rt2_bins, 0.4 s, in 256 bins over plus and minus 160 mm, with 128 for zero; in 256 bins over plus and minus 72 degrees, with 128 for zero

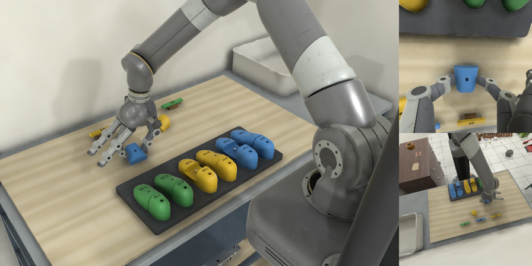R 646 111 41, 2 13 -99, 2 99 13, 43, tips 0 -34 175, 30 126 155, 0 32 178, -30 126 155. Base. Camera -168 576 781, 60 -54 -59, -64 -76 3

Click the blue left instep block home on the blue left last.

0 111 109 170 128 129 95 208 128 128 128 128 128 128 128 128 128 128 128 128 128 128 128
